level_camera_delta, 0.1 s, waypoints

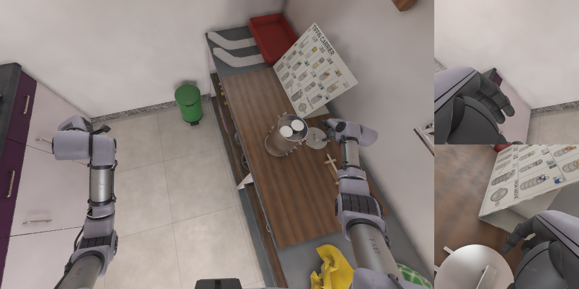R 549 778 367, 0 100 0, 3 0 100, 40, tips 15 9 124, 24 83 126, 5 44 74, -11 40 66, -27 38 59. L -470 561 269, -18 97 18, 68 25 -69, 32, tips 16 -23 125, 23 -71 125, 5 -70 125, -13 -71 122, -33 -72 109. Base. Camera 856, 0 93 36, 100 0 0

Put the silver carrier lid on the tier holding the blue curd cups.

R499514500500500500499t499501500i500498500m500500499r500500500l500500500 L499500500499500500501t500500500i500499500m500500500r500501500l500500500 B500500500
